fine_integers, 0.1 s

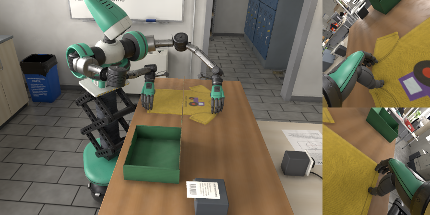R 362 57 816, 1 -1 -100, 61 -79 1, 60, tips 15 9 125, 21 84 125, 4 84 126, -12 85 122, -28 86 109. L 660 282 816, 2 -2 -100, -61 79 -2, 61, tips 15 -9 124, 21 -85 126, 4 -85 125, -12 -85 121, -28 -87 109. Base. Camera 1365 -936 1597, -59 64 -49, 73 68 1
36212,5652,81609,29625,10072,79,5965,1516,946,12464,2084,8418,12536,387,8404,12555,-1213,8546,12158,-2772,8634,10922,65973,28161,81645,-10030,29654,-324,6065,1487,-891,12433,2082,-8455,12564,427,-8458,12533,-1205,-8529,12147,-2753,-8691,10908,0,0,0

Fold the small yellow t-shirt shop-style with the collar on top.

36243,5668,81272,29629,10074,76,5050,1564,2097,12357,2084,7909,12539,373,8005,12497,-1213,7876,12158,-2771,8115,10923,65994,28180,81456,-10032,29663,-265,5073,1535,-2095,12333,2082,-7945,12514,427,-8096,12484,-1205,-7932,12147,-2753,-8173,10909,1,-6,0
